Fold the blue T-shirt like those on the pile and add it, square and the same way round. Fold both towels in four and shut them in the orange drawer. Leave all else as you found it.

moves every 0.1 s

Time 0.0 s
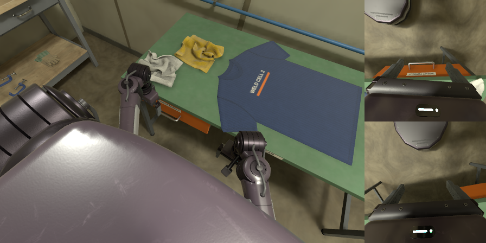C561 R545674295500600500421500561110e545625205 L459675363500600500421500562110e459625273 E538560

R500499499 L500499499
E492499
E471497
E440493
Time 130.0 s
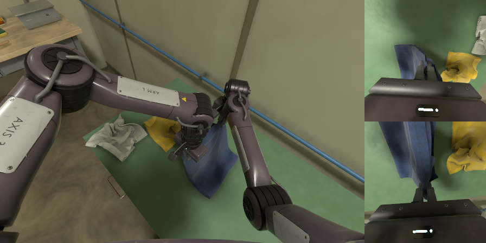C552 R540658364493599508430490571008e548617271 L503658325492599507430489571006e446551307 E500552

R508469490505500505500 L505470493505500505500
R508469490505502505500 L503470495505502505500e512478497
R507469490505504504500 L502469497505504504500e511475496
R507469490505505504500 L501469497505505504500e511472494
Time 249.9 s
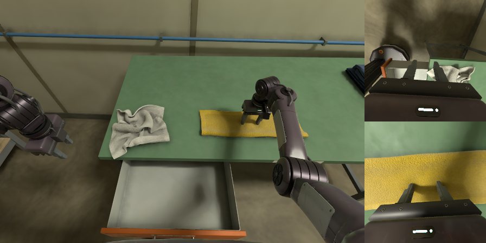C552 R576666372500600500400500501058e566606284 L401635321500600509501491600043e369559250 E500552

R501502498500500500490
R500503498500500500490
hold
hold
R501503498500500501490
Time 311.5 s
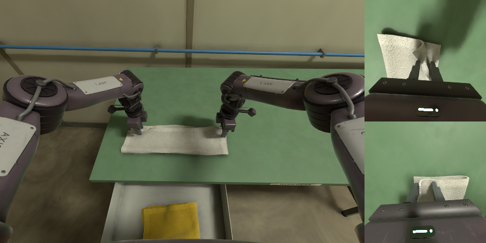C552 R544673363500600499497499400036e570563304 L449673366499600500503500600033e427564304 E500552

hold
R500499498 L500499497
hold
hold
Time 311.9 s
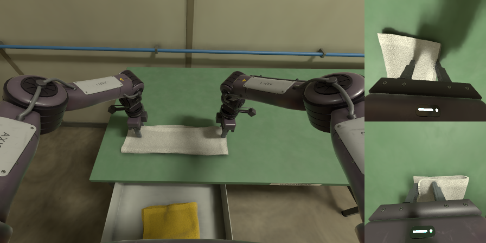C552 R544673363500600499497499400036e570563304 L449673366499600500503500600052e427564304 E500552

hold
hold
R500499498 Le503512497
Le502518496
Le504518497
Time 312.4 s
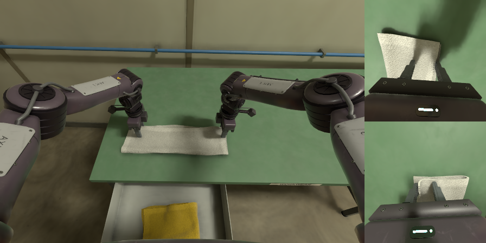C552 R544673363500600499498499400036e570563304 L449673366500600500503500600052e426568304 E500552

Le505515497
Le505515497
L500498498e506515496
Le507513497
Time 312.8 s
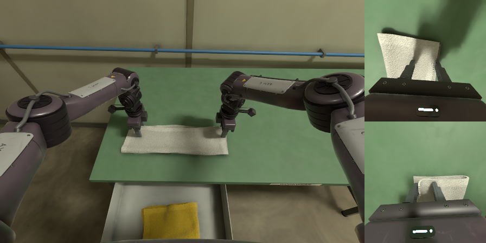C552 R544673363500600499497499400036e570563304 L449673366500600500503500600052e426574302 E500552

Le507513496
Le507513496
Le507512497
L500499498e507511497
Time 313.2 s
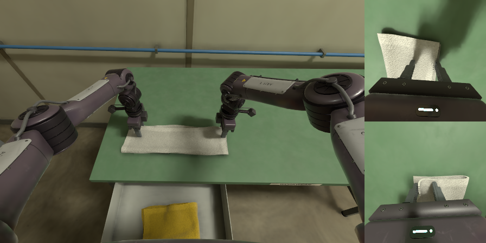C552 R544673363500600499498499400036e570563304 L449673366499600499503501600052e426579300 E500552

Le507510497
Le507509497
Le507508497
Le506510496
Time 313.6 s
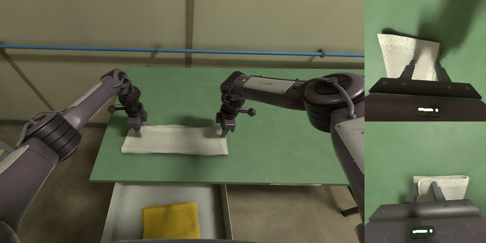C552 R544673363500600499497499400036e570563304 L449673366499600499503501600052e426584298 E500552

Le506510496
Le506509496
Le506509496
Le506510495
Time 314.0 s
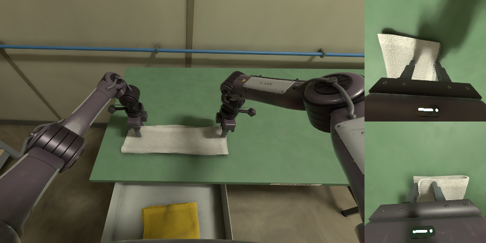C552 R544673363500600499498499400036e570563304 L449673366500600499503501600052e427590295 E500552

Le506510495
Le506510494
L501499499501500500500e507511494
Le507511493
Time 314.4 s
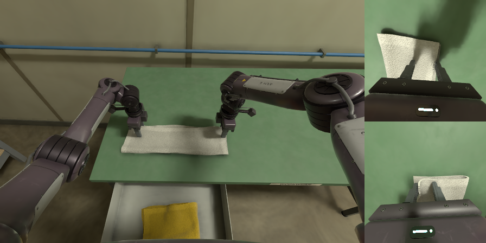C552 R544673363500600499497499400036e570563304 L449673366500600500503500600052e429596292 E500552

Le508512493
Le509512492
R501499499 L497499498e506508494
R501499501 L494498498e501502498
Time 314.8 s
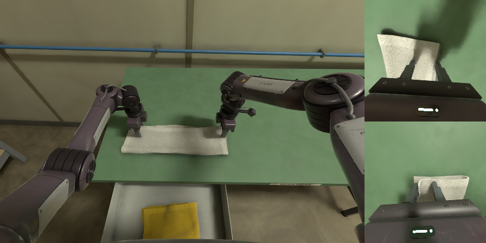C552 R544673363500600499498499400036e570563304 L448673366500600500503500600052e432602288 E500552

R500499504 L490498499
R500498507501501499500 L486498501
R500498508 L485498504
R501499509 L488498507
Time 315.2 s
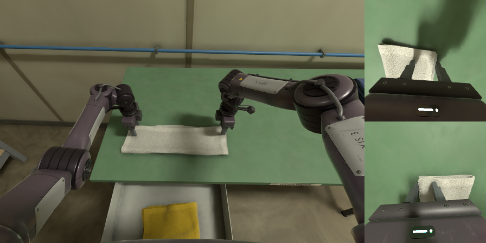C552 R545673367501600500497500400036e566564305 L443673368500600500503500600052e430601288 E500552

R501499508 L492498510
R501499506 L495498514
R500499506 L497498515
R500498506500500500500 L499498515
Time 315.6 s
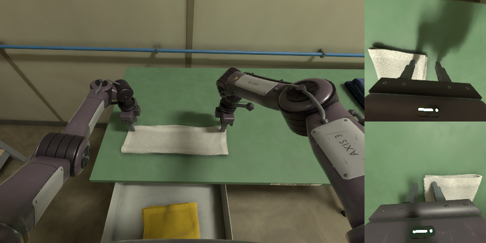C552 R544673371500600500497500400036e560567305 L441673375500600500503500600052e430594293 E500552

R501497507 L500497514
R501495508 L500494514
R500491508 L500490511e510485509
R499487505 L501486506e505497502
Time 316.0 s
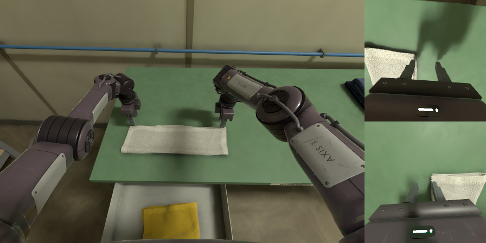C552 R544671376500600500497500400036e550571304 L440671381500600500503500600052e434585299 E500552

R500484501500500500505 L500484501e501501500
R502482497 L500482498
R502483494500500500507 L501482495
R502482494 L502481495
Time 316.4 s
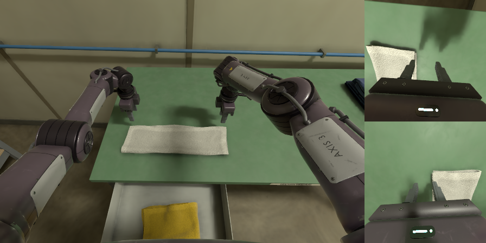C552 R544663377500600500497500400042e552567305 L441663382499600500503500600052e433587298 E500552

R501484493500500500508 L502483495
R501487494 L502487495
R501492495 L501492495
hold
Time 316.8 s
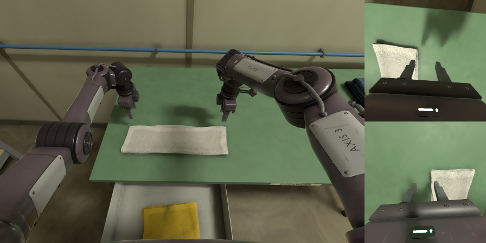C552 R544659376500600500497500400044e556561306 L441659381500600500503500600052e432588297 E500552

R500498496 L501498497
hold
hold
hold
R501499495
